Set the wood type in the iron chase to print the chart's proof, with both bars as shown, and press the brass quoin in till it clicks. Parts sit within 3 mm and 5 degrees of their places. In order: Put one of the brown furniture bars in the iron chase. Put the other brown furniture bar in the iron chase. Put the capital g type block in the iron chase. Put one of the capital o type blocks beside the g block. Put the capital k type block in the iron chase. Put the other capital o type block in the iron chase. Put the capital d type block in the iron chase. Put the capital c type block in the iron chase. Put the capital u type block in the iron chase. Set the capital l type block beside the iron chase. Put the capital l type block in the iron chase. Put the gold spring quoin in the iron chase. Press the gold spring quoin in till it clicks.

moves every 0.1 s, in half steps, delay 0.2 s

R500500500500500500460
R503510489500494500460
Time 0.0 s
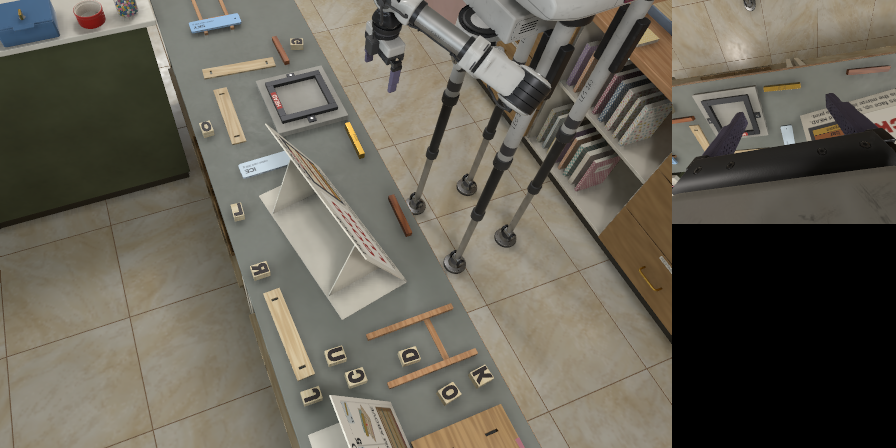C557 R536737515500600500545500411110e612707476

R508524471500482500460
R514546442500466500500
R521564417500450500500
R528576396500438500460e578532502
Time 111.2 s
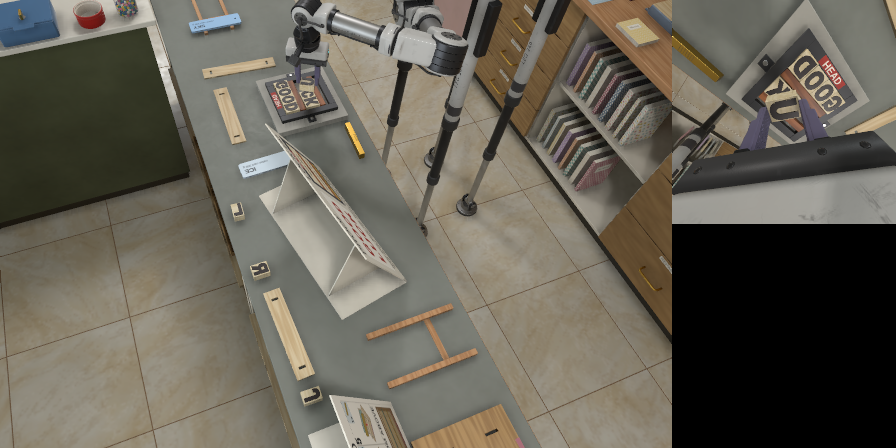C557 R488774547500600500400500507041e572717515

R490530536500462500500
R493516519502478501500
R498506507
R501502502500498500500
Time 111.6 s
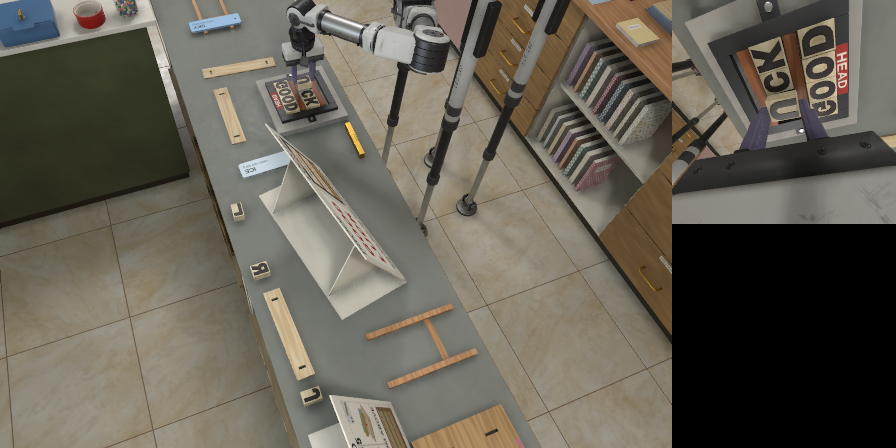C557 R485784559500600500406500465041e563715515

hold
R500500500
hold
hold
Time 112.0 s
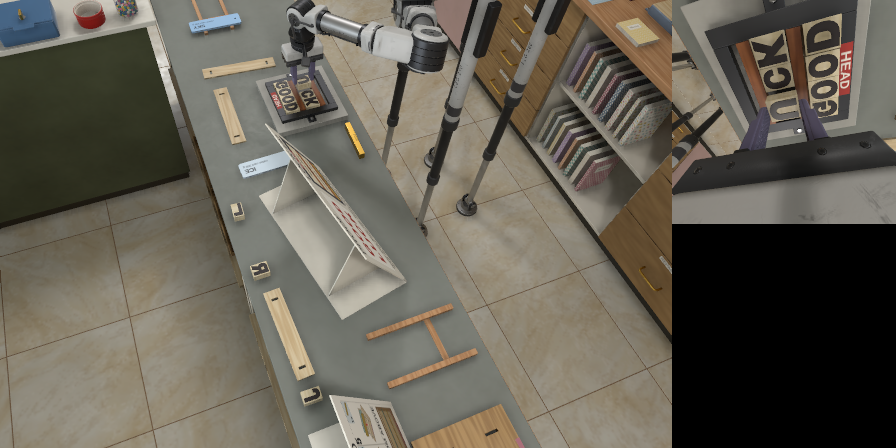C557 R484785560500600500407500462041e562715515

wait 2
R502500499
R502502501
R502506501
R500510500
R500512500
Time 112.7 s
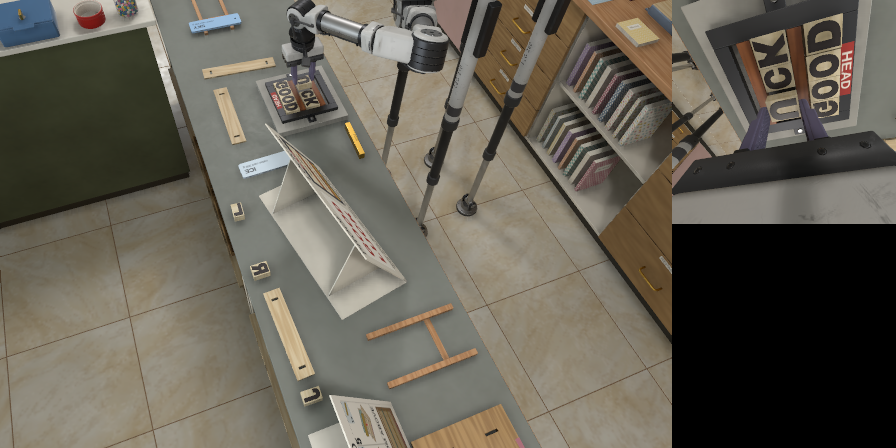C557 R485785560500600500407500462041e563715515

R500512500
R500512500
R500512500
R501512498
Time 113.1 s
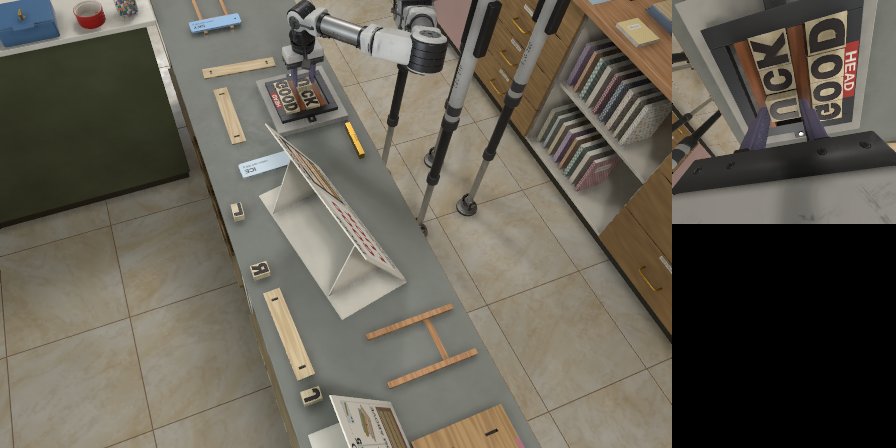C557 R485788560500600500407500462041e562716515

R501512496
R503510495
R501508498
hold
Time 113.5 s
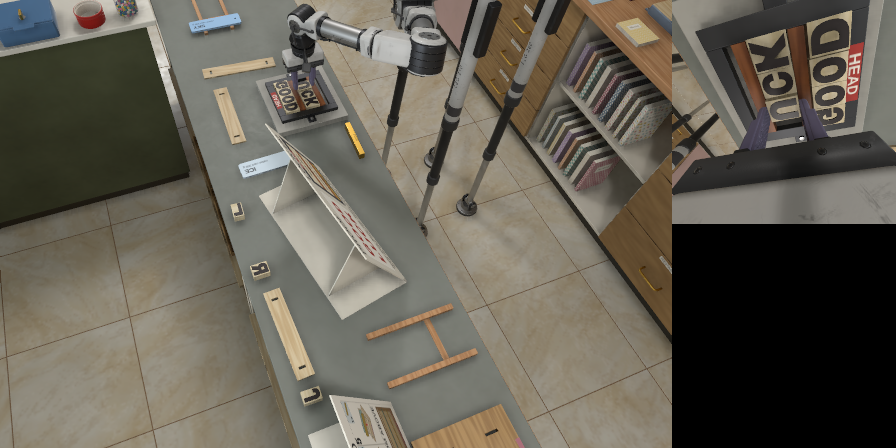C557 R485790560500600500407500462041e562717515

R500502500
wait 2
R500500500500500500510
R500500500500500500506
hold
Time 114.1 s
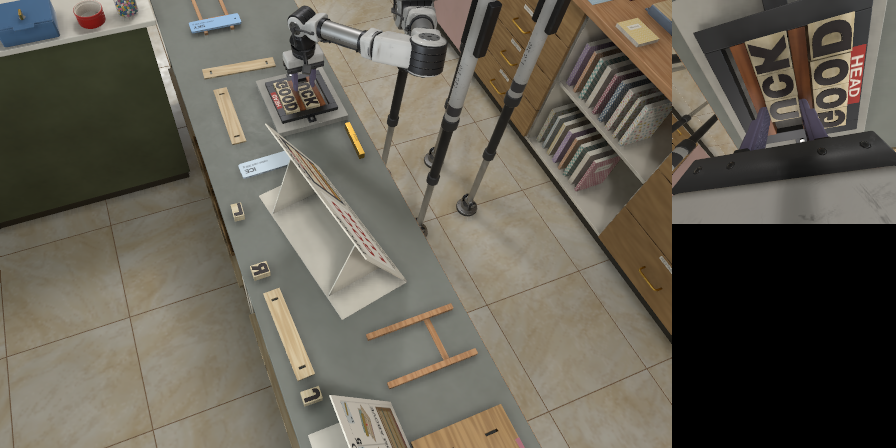C557 R485791559500600500407500462041e562717514

hold
hold
hold
R499494498
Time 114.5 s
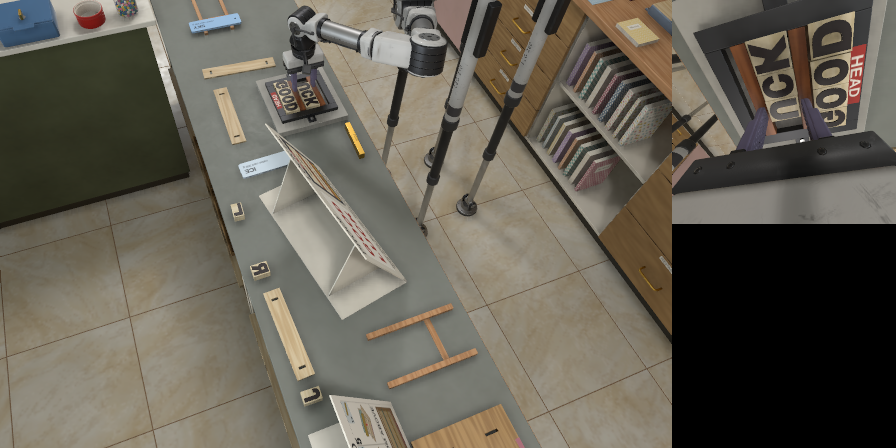C557 R485791559500600500407500462047e562717514

R499482496
R491472476496500499500e502494501
R478468446489502497500e494516493
R466476414484502494505e484516494
R458488391481502491500e475506499
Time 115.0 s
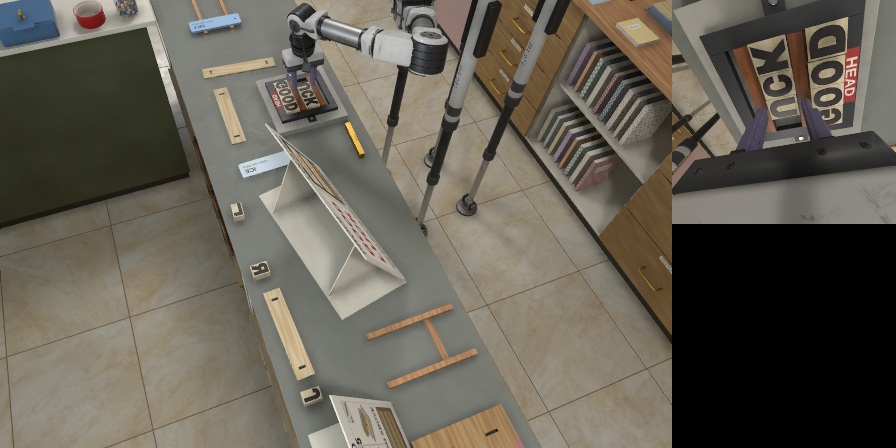C557 R484788558500600499407500462047e563717515

R454494378476502490500
R453498374474502491500
R452498372474502491500
R452498370475502493500
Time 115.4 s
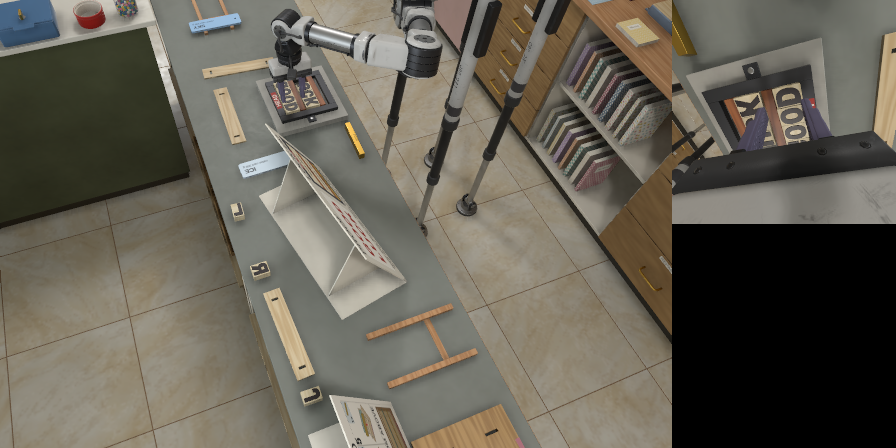C557 R477785537506599487407501464047e558718514

R452498370475502493500
R452498370475502493500
R452496370472502491500
R452496370473502493500
